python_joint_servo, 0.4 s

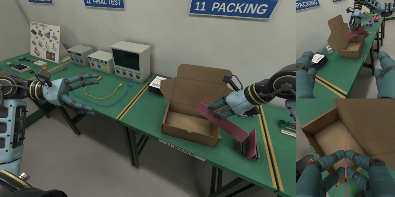R joints 58 38 -38 108 -106 95 -93, 514 -113 155, 27 42 -87, 83 -55 0, 0, tips 19 -7 130, 19 6 130, -19 8 131, -19 -8 131. L joints -7 38 47 120 -62 91 -152, 380 311 230, 45 -86 -22, -88 -38 -30, 112, tips 19 66 131, 19 -66 131, -19 -66 131, -19 66 131. Torso joints 595. Base. Camera 132 27 502, 70 24 -67, 32 -95 0
right.servo_j([1.011, 0.665, -0.668, 1.877, -1.853, 1.650, -1.631])
right.gripper.move(0.000)
right.move_thumb(0.019, -0.007, 0.130)
right.move_index(0.019, 0.006, 0.130)
right.move_middle(-0.019, 0.008, 0.131)
right.move_ring(-0.019, -0.008, 0.131)
left.servo_j([-0.126, 0.660, 0.822, 2.102, -1.080, 1.583, -2.646])
left.gripper.move(0.112)
left.move_thumb(0.019, 0.066, 0.131)
left.move_index(0.019, -0.066, 0.131)
left.move_middle(-0.019, -0.066, 0.131)
left.move_ring(-0.019, 0.066, 0.131)
torso.move(0.595)
base.move(0.000, 0.000, 0.000)

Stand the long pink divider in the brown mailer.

right.servo_j([1.164, 0.372, -0.768, 1.507, -1.745, 1.703, -2.141])
right.move_thumb(0.019, -0.005, 0.129)
right.move_index(0.019, 0.003, 0.129)
right.move_middle(-0.019, 0.003, 0.129)
right.move_ring(-0.019, -0.003, 0.129)
left.servo_j([-0.128, 0.658, 0.822, 2.103, -1.080, 1.584, -2.648])
